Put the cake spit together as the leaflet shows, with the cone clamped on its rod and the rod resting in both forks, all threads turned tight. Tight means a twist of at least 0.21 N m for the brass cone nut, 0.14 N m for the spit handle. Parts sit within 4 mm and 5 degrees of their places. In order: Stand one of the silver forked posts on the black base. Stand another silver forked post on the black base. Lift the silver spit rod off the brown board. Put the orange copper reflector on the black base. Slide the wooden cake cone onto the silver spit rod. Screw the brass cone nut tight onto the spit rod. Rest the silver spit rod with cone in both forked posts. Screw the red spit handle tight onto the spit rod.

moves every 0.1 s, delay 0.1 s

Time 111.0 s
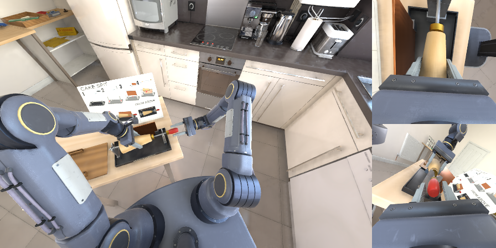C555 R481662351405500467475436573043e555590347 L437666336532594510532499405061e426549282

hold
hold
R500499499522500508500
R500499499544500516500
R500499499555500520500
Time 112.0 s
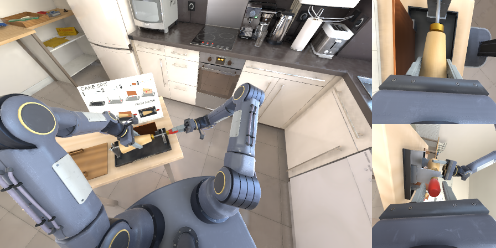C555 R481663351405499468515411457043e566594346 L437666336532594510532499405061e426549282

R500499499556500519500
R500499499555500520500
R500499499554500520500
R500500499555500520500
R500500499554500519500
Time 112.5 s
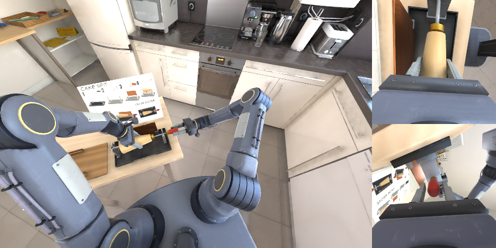C555 R481663351406500467533495406043e574599344 L437666336532594510532499405061e426549282

R500499499555500520500
R500499499555500520500
R500499499555501520500e520520493
R500499499555501519500
R500499499556500520500
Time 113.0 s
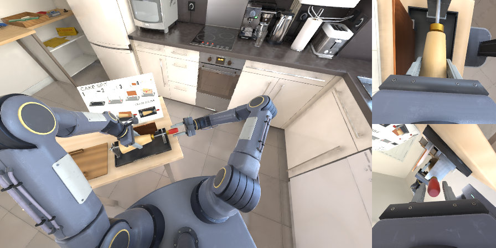C555 R481663351405500468517584448043e584608341 L437666336532594510532499405061e426549282

R500499499555500519500
R500500499555500520500
R500499499555500520500
R500499499555500520500
R500499499554501519500
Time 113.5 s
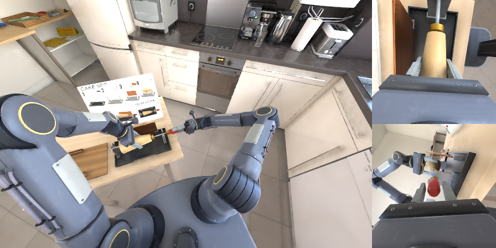C555 R481663351406499467484589543043e592619336 L437666336532594510532499405061e426549282

R500499499554501519500
R500500499554500519500
R500500499554500519500
R500499499554500519500
R500499499554500519500
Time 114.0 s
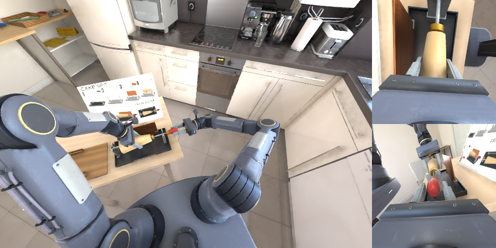C555 R481663351406500467467507594043e597634330 L437666336532594510532499405061e426549282

R499499499555500520500
R499499499554501520500
R500499499554501520500
R500499498550500518500
R500500499533500511500
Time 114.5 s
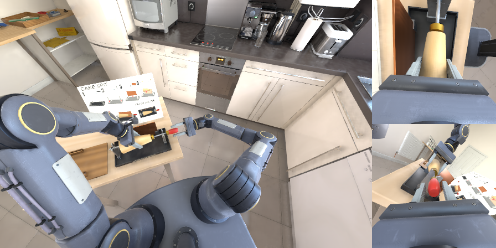C555 R481663351406499467482418554043e597650323 L437666336532594510532499405061e426549282

R499500499513500504500
R500499499
R500499499500500500495
hold
R500499499500500500495
hold
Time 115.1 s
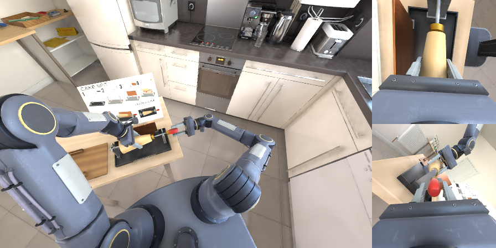C555 R481663351406500467485412544039e597651322 L437666336532594510532499405061e426549282

R500499499500500500495
hold
R499499499500500500495
hold
R499500499500500500495
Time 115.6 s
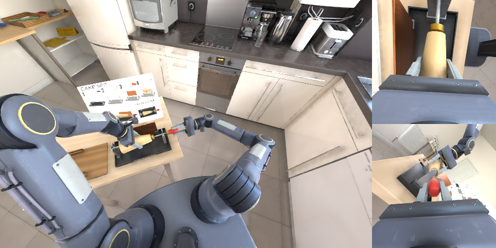C555 R481662351406500467485412544030e597651322 L437666336532594510532499405061e426549282

hold
R500500499500500500495
R500499499500500500504
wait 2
R499499499478500492500
R499499499456500484500
R499500499446500481500
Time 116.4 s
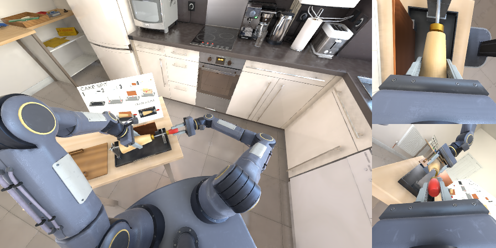C555 R481662352406499467477431569029e598646324 L437666336532594510532499405061e426549282

R499500498447500481500
R499500499446500480500
R499500499446499480500
R500500498446499480500
R500500498446499480500
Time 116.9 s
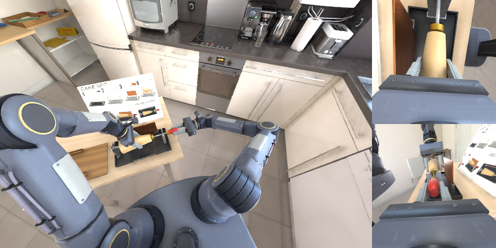C555 R481662352405499468469527591029e596631331 L437666336532594510532499405061e426549282

R499500498446499480500
R499500498445499480500
R499500498445499480500
R500500498446499480500
R500500498446499481500
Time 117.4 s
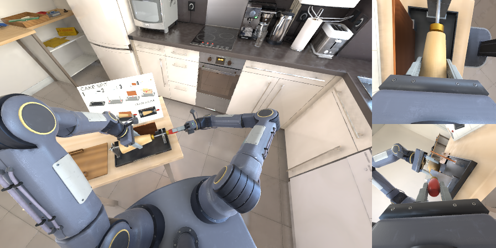C555 R481663352405499468492597523029e591616337 L437666336532594510532499405061e426549282

R499500498446499481500
R499499498445499480500
R499499498446499481500
R500499498445499481500
R500499498445499480500
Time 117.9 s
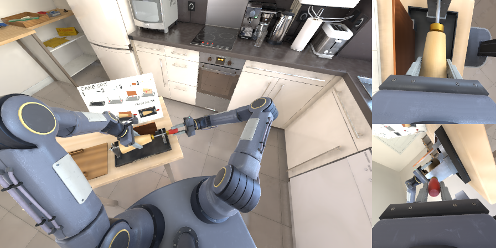C555 R481663351405500468523570432029e582605342 L437666336532594510532499405061e426549282

R499499498446499481500
R499499498445499481500
R499499499446499481500
R500499499445499481500
R500499499446499481500
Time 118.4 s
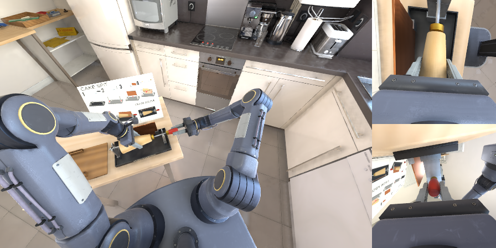C555 R481663351405500468532475409029e572598345 L437666336532594510532499405061e426549282

R499499498445500480500
R499499498446500481500
R499499498445499480500
R500499499446499481500
R500499499445500481500
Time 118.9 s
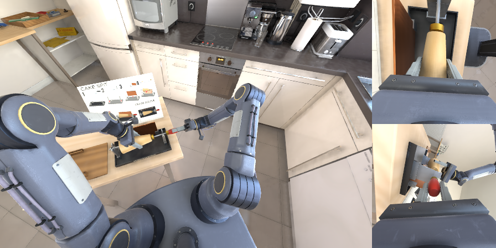C555 R481663351405500467509403475029e563593346 L437666336532594510532499405061e426549282

R499499499446500481500
R499499499445499480500
R499500499445499480500
R500500499449500482514
R500500498467500488500
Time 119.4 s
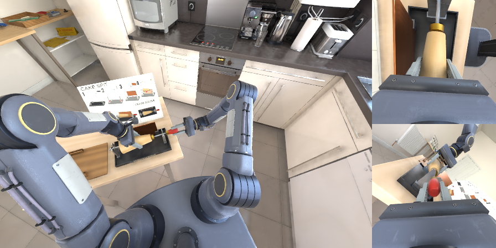C555 R481663351405500468478427565029e555590347 L437666336532594510532499405061e426549282

R500500499487500495500
hold
hold
R500499499
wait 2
R500499499522500508500
